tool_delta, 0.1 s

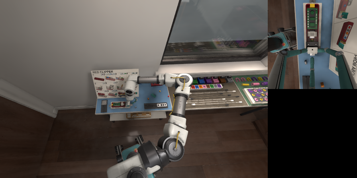R -41 965 393, -4 100 -1, 45 2 89, 37, tips 0 -27 199, 23 14 200, -18 10 198. Base. Head -22 60. Camera 1010, 0 87 49, 100 0 0

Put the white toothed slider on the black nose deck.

R500500501500500500497t500502500i500499499m500501500 B500500500
